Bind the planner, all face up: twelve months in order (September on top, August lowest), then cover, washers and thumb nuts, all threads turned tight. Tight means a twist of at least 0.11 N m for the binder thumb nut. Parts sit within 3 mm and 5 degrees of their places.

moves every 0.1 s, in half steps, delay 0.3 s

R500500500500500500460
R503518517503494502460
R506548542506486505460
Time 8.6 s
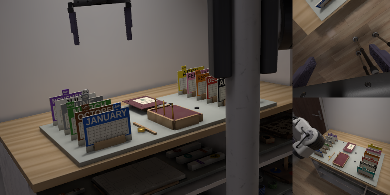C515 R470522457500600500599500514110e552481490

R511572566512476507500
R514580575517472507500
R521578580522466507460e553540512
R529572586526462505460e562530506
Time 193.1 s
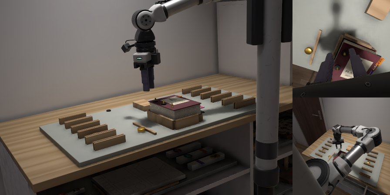C515 R491574550499600499540501592032e579493563

R433504567
R449506552
R466508537
R482504521
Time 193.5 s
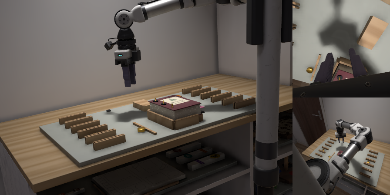C515 R475573566500600498540502592032e565498561

hold
hold
hold
hold
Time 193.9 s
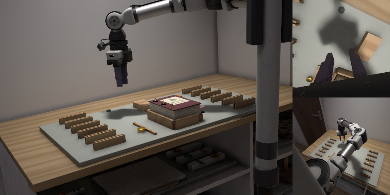C515 R469574572499600499540501592032e557503559

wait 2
B500503500
B502508499
B504514498
B505513498
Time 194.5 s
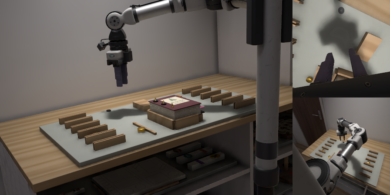C515 R469574572499600499540501592032e557503559

hold
hold
hold
hold
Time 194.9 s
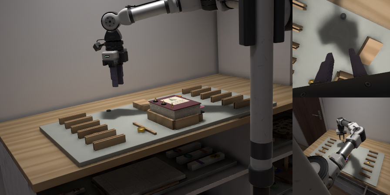C515 R464575574499600499540501591032e554503560

hold
hold
hold
R500482500
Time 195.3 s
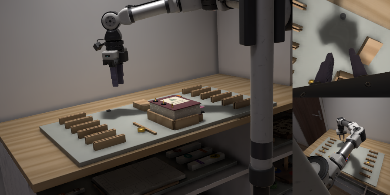C515 R465574574499600499541501591032e553503560

R499472502
R494480505500502500500
R489500512500506500500
R483516517500516500500
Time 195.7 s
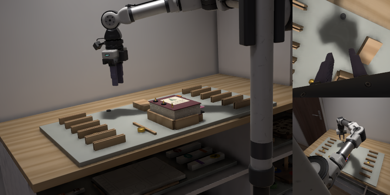C515 R465572574499600499540501591032e553502560

R481524519500528500500
R479528519500536500500
R479528519500538500500e468512486
R477528521503540500500e466514485
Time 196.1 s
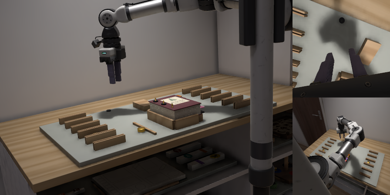C515 R462573576499600499547501588032e551503559

R477528521503540500500e469518485
R479530519502540501500
R480530520500540500500
R483530517500538500500
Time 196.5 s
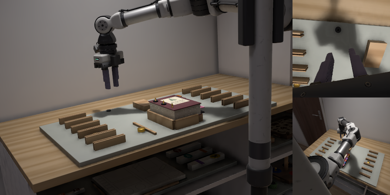C515 R458578580499600500569501572032e545506556

R482530514502536501500
R485528514502530501500
R486524512500520500500
R492516507500510500500
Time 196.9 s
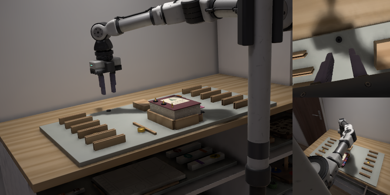C515 R454584584499600499586501551032e538512553

hold
hold
hold
hold
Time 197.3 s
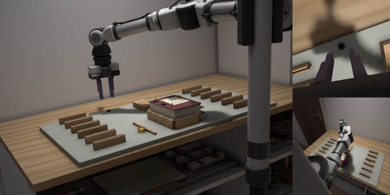C515 R452589585499600499592501539032e533516549

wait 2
R500518500
R500536497
R500552497498500499500
R500552497e487526488
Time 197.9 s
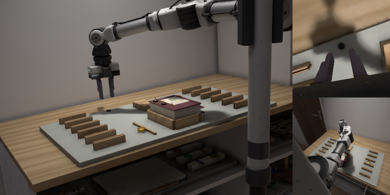C515 R452589585499600500592501539032e534516550

R501546498
R500532500
R500518500
hold
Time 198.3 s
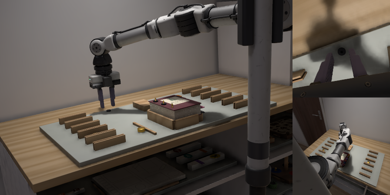C515 R452599585500600499592501539032e532521548

hold
R500500500500500500468
hold
hold
hold
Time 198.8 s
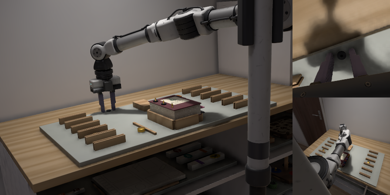C515 R452602585499600499592501539032e531523547

hold
hold
hold
hold
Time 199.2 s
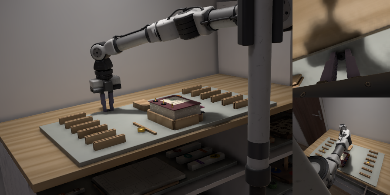C515 R452602585499600499592501539017e531523547

R500480500
R504460498
R513446489500496500500
R525448476500492500500e548450536
R541448458497482500500e570442544
R557448443497472500500
R571452431498464499500
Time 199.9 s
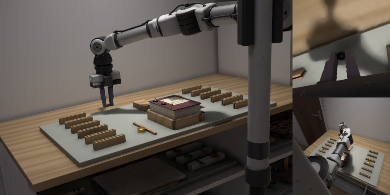C515 R453595584499600499592501540017e534519550

R577456423498462499500
R579466419498460499500e585450526
R580470418498460499500e580452519
R580474418498460499500e575458513
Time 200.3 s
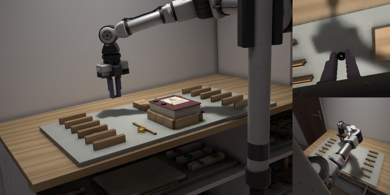C515 R463585574499600500583501555017e550507559

R582478416497460500500e574468510
R580480418497460500500e568470505
R582482416498460499500e563472502
R580484415500460500500e557474500
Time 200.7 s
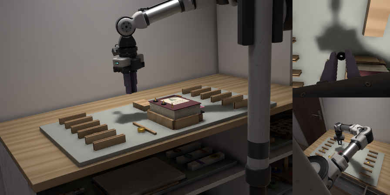C515 R480579558499600500565501576017e567498563

R579486417500462500500e553478499
R570490425498468499500e544482498
R560494435498476499500e534488498
R546498452498484499500e524492498
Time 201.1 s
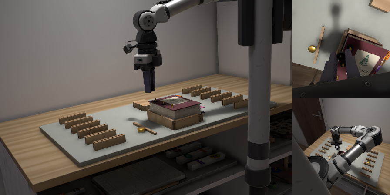C515 R496575541499600500542500591017e580492564

R532500467e518494499
R516500482
R505500494
hold
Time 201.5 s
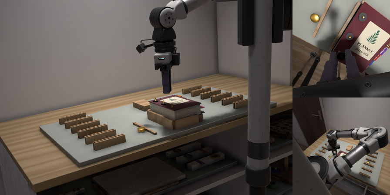C515 R509574528499600500525500597017e588488564

hold
hold
hold
hold
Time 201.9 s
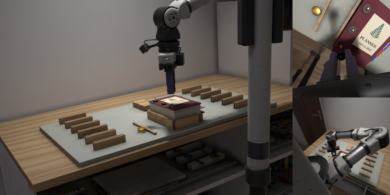C515 R511574526499600499524501597017e589488563

R500522500
R500540497
R500544497
R498532499
R500524500e490506503
R500520500
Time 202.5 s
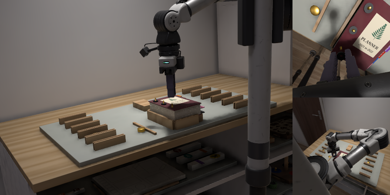C515 R511578526499600499524501597017e588491564

R500520500
R500518500
R500512500
hold
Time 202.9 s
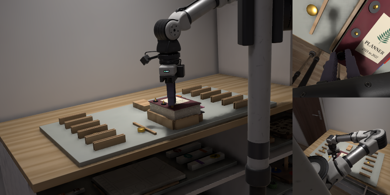C515 R511583525499600500524501597017e586493565

hold
R501500498500500500510
hold
hold
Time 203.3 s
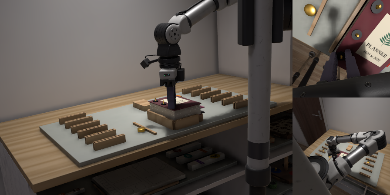C515 R511586526499600500524501597017e585494565

hold
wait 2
R499482502
R497466500500498500511
R488462499500494500500
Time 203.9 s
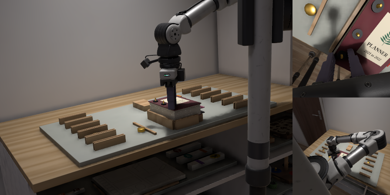C515 R511586525499600500524501597027e585494565

R478470496500486500500
R463482493501476498500
R456492490501466498500e454498498
R451500489500462500500e447506498
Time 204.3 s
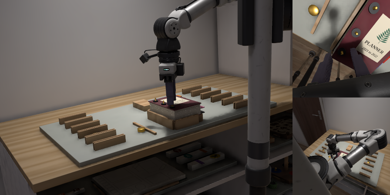C515 R510581525499600499522501597038e586492565

R453506490500460500500e448510496
R453512490501460498500
R453516490501462498500
R456520490500462500500
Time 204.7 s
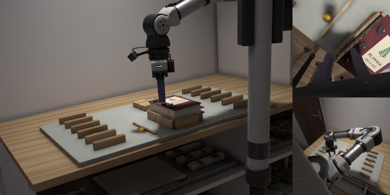C515 R502578523500600500502500600038e578492564

R457524491500462500500
R462528492500462500500
R466532492500464500500e460520493
R476534495500474500500
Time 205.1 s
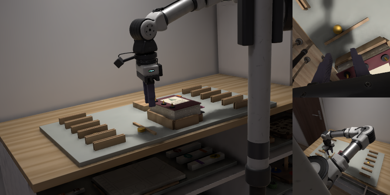C515 R493581521501600500474500597038e567496563

R482530497502482501500
R490518500
hold
R500500500
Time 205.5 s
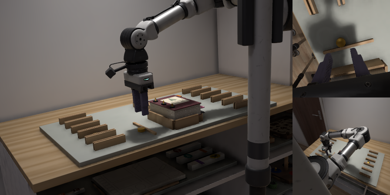C515 R486587520501600500452500588038e559501562

hold
hold
hold
hold
R500516497
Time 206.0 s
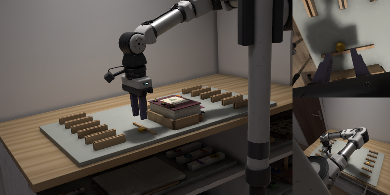C515 R484590520501600501449500586038e558503562

R501532496
R501546496497500500500
R501546498e493524500
R500540500
R500528500
R500516500
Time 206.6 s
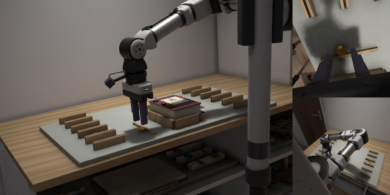C515 R484595519501600500449500586038e557506562

hold
hold
hold
R500500500500500500462
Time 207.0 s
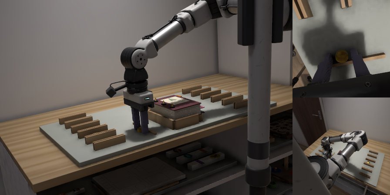C515 R484601519500600500449501586038e556509562

hold
hold
hold
hold
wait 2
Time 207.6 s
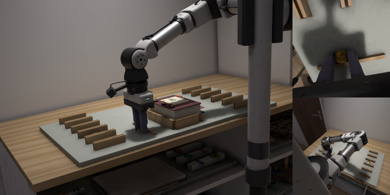C515 R484601519500600500449500586024e556509562

hold
R500478500500498500500
R500458500500494500500
R501446506500474500500
R504450511501448498500e516464502
R507452518500422500500e520466503
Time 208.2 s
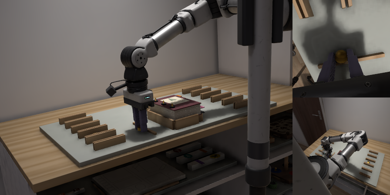C515 R484599519500600500448500586024e556509562

R511454523500408500500e526472505
R515456531498400499500e534480508
R517460535498398499500e537484507
R517464537500398500500e541488508
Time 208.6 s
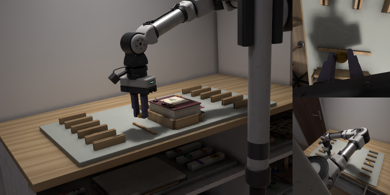C515 R486589521500600500419500558024e560503562

R519468539499398502500e541492508
R520470540499396502500e544494508
R521474543500396500500e542496506
R522478544500396500500e542500506
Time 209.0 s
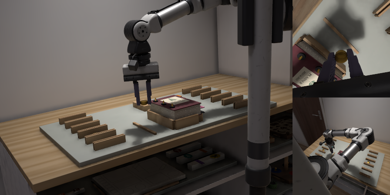C515 R489581528500600500400500491024e567499564

R522482544500398500500e541502505
R522484544500406500500e539502504
R521488543500416500500e535506503
R517494537500440500500e532506504
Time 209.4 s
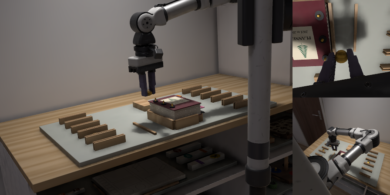C515 R493576537500600500431499428024e576498565

R515498531500462500500e523504502
R509500519500482500500
R504500508
hold
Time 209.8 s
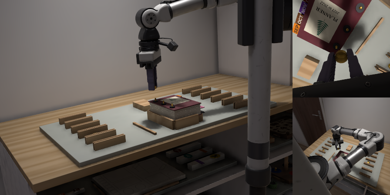C515 R497574545499600500475499403024e583499566

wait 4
R502516501
R502532501502500501500
R502538501
R500530500
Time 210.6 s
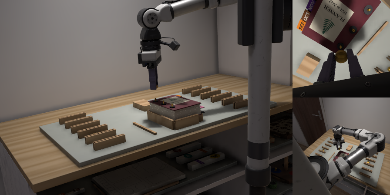C515 R498574547499600500480499402024e585500566

R500522500
R500516500
R500516500e497502500
R500514500
